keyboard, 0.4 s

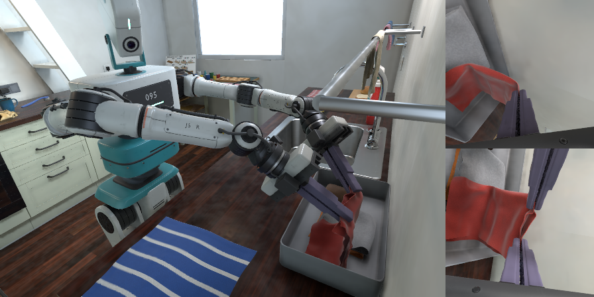R 227 373 418, 76 60 -26, 52 -80 -31, 3. L 275 358 490, 22 49 -85, 52 -79 -32, 3. Base. Camera 1444, -3 44 90, 100 6 0

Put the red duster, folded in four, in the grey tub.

R> d17 f26 s11 k1 l2 x3 L> d16 f24 s10 k1 q1 l3 x3
